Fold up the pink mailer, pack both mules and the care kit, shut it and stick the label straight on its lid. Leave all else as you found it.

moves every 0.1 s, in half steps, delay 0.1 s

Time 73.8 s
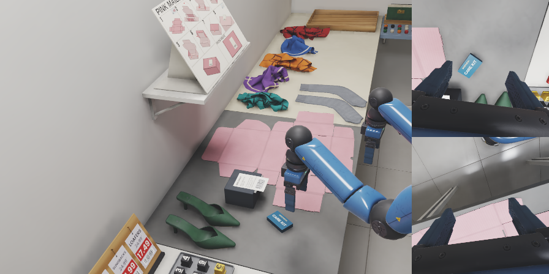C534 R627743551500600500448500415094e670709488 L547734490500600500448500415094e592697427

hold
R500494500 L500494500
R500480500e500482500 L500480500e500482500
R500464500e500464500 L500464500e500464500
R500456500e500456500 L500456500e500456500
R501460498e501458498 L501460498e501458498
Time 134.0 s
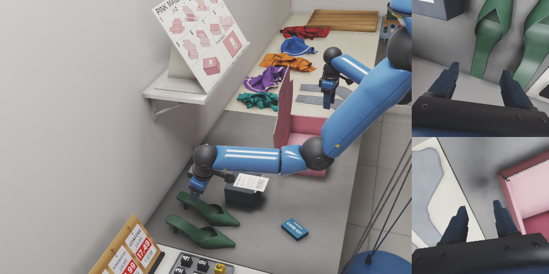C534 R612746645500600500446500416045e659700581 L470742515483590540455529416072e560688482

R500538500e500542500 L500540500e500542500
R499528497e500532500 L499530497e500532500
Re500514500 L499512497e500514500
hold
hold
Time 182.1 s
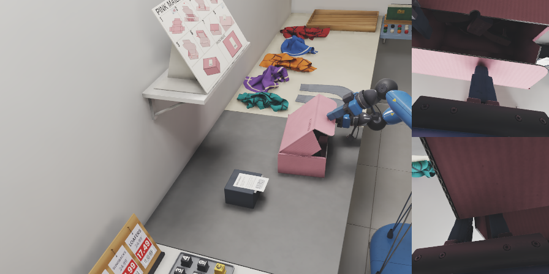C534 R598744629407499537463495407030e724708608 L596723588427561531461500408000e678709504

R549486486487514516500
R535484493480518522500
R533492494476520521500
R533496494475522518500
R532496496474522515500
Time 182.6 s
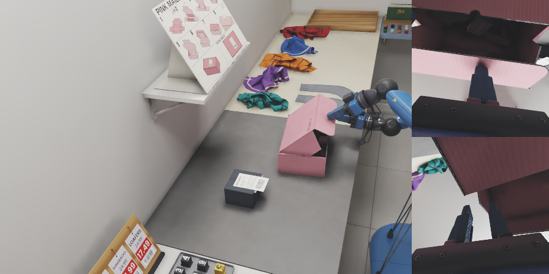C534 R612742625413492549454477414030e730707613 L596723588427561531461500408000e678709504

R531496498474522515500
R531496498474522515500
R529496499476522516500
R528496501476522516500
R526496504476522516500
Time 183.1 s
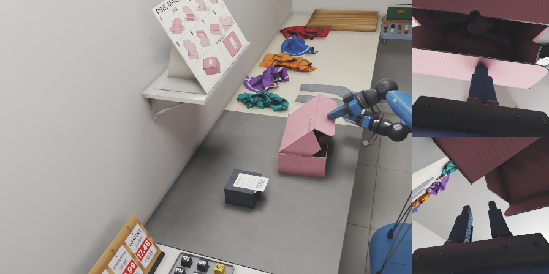C534 R621741624427494568443450434030e726707618 L596723588427561531461500408000e678709504

R523496507474522515500
R516496513471520512500
R507500520468514509500
R490500530469504502500
R473496539470492494500
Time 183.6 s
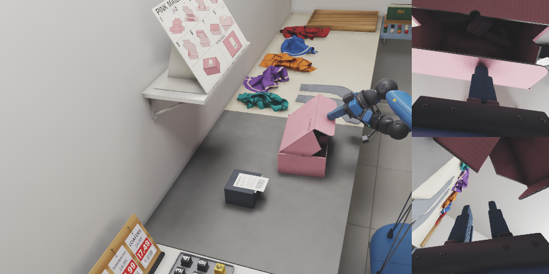C534 R626741627440506580441429462030e725707618 L596723588427561531461500408000e678709504

R457482543472486489500
R445462544476482486500
R438446546482484482500
R434440544488490476500
R433448533492490471500
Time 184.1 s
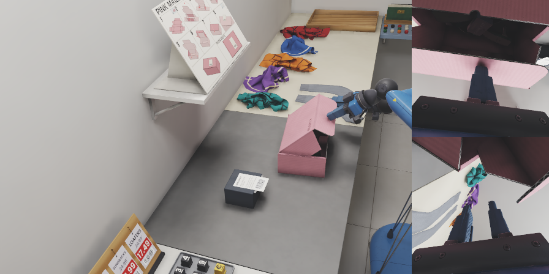C534 R614734639435532569436428473030e731706612 L596723588427561531461500408000e678709504

R436462519492486467500
R439474505492482467500
R441482495492480471500
R444488488494476472500
R449492483495474474500
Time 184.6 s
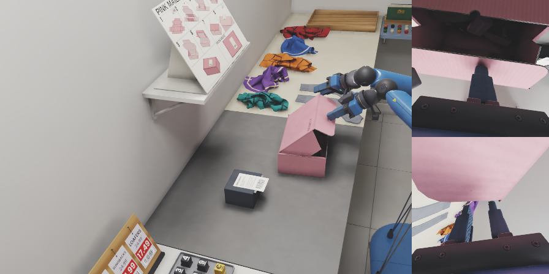C534 R597724643439555557422446468030e711709608 L596723588427561531461500408000e678709504

R451494478495474474500
R452498476495472474500
R450500473495472476500
R450504473496472477500
R451506471496472477500
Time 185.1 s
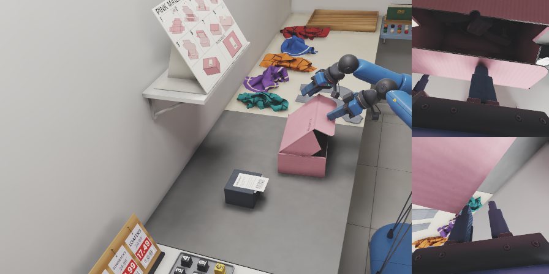C534 R583723637442572538422463450030e692708609 L596723588427561531461500408000e678709504

R451510471496472477500
R449516471497472475500
R452520470495474474540
R454522470495474474540
R454528470498474473540
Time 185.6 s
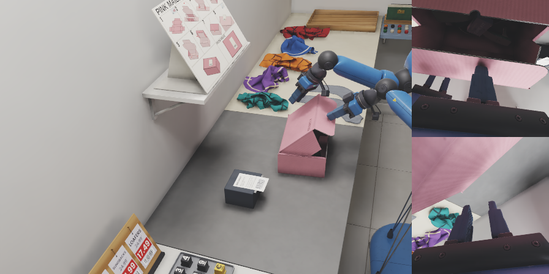C534 R569726629452585522431479431030e672702611 L596723588427561531461500408000e678709504

R456530471498474473540
R459532473498474473540
R465534475500474474534
R469536476499474476500
R472536478498472478500
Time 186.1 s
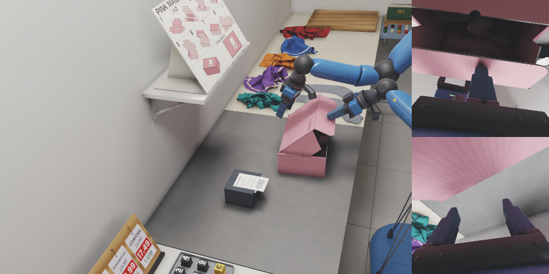C534 R557736621474596510449495414090e649688611 L596723588427561531461500408000e678709504

R477534482498470480500
R485528485498474484500
R489522489498480488500
R496514494499486493500
hold
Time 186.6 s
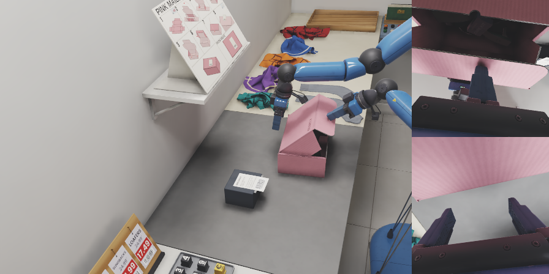C534 R552744617487599504468500405094e639677611 L596723588427561531461500408000e678709504

R500500500
hold
hold
R502514501
R506536500500502500500
R511544500
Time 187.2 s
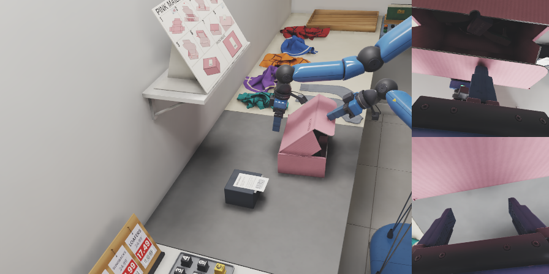C534 R552745617488599504471500404094e638676611 L596723588427561531461500408000e678709504

R512534498
R510520496 L498512499502500505500
R508508497 L498526499507500514500
R505500498 L497536501509500519500
L493534501509500521500
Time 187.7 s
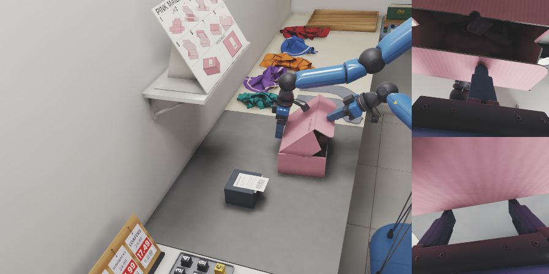C534 R555753616488599504470500405094e640678611 L596725589424557532461500408000e679709502

L488532502509500525500
L486534503512500529500
L488534502513500531500
L488534502512500533500
L493526501510500523500
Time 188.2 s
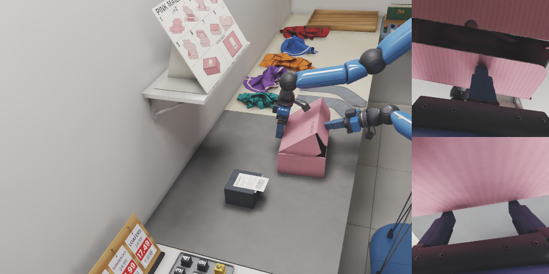C534 R555753616488599504470500405094e640679611 L594734589413533537461500408000e682709497

L497512501504502510500
L499504502
hold
hold
L497502501502500501500
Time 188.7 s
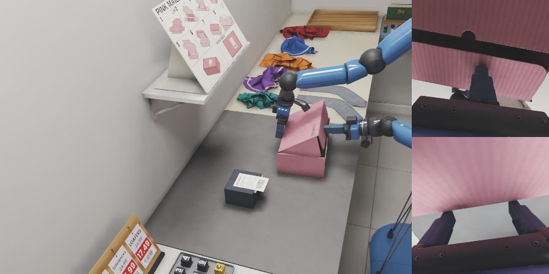C534 R555753616488599504470500405094e640679611 L593737589410522539460500408000e682709497

L493514501504500506500
L490526503504500510500
L495534502
R500496500500500500460 L500536500501502503500
R496476500498500499460 L505526498
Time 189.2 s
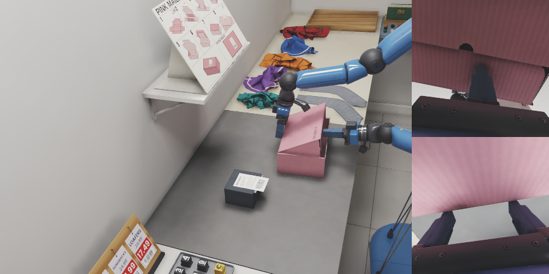C534 R555753616488599504470500405094e640679611 L593742589409515539460500408000e681709498

R496454500500500500460 L508514497
R512450496502500505500 L505506498
R534464490504500512463
R552472484504500512500
R572476478503500508500
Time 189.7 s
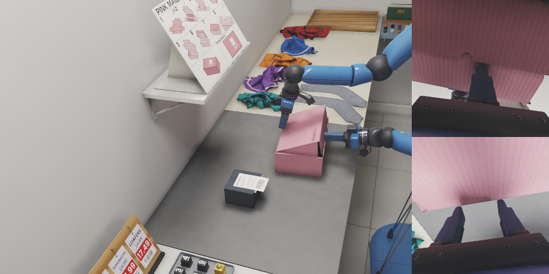C534 R561742614481598506469500405050e651690609 L594745589410515540460500408000e681709498

R582484475
R569498479
R545510486 L505498498
R525518493 L519494495
R514524497 L529488486502500496535
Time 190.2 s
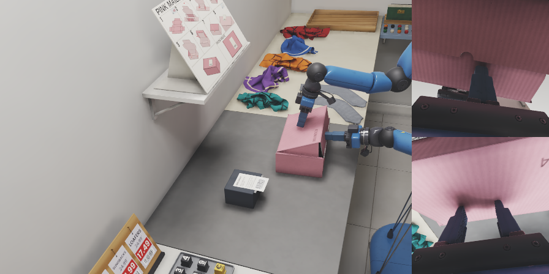C534 R575741610479598507469500405050e665698607 L595744588410515540460500408000e681709497

R510528497 L521480465510502487500
R510530497 L504476448519502475500
R507534499 L491474442522502472500
R504532500 L483474447524502473500
R502528501 L476476453525500476500
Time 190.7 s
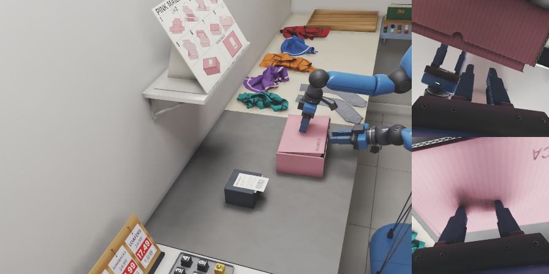C534 R577748609480598507469500405050e668700607 L597738575415527545460523411035e691706485

R502524501 L473476456524498478500
R502518501 L471478460524498479500
L467482465522496483500
R502516501 L464486466522494483500
L460486466524494484500
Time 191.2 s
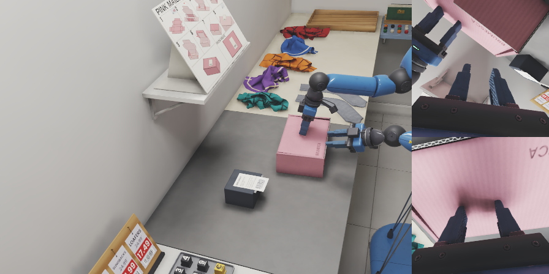C534 R577750609479598507469500405050e668700607 L590733565419532549468546417035e699705487

R500516500499500497485 L456486465526494485500
R496494498499494502500 L452488463526494485500
R488464497500484506500 L449490462528494484500
R479442494501476509500 L444488458530496484500
R478442491501472509500 L443488455532498485500
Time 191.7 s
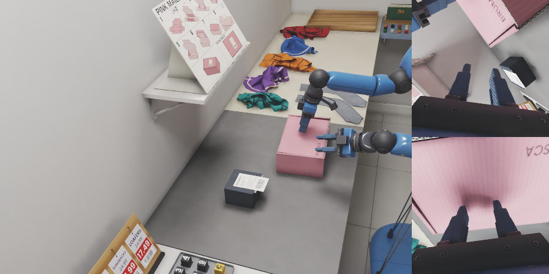C534 R575745609477597505477499403038e668700607 L577729555421531552482570431035e699706496

R478452491500470511500 L441492454534498486500
R478458491499470513500 L439494453535498488500
R477462493500470511500 L438494451536498491500
R477466493500470511500 L436496450536498491500
R478468491500470511500 L436498450536500491500
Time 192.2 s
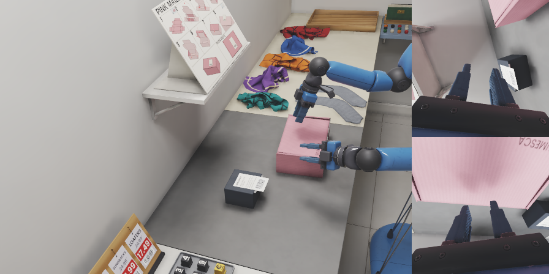C534 R569732606466594495509498400035e666699608 L558727540423520561492592460035e683709504

R478470491500470511500 L439498449536500491500
R480472490500472511500 L441498450535498493500
R486478492501478509500 L441498450535498493500
R491488496500488506500 L448496453533500494500
L461498463526500495500
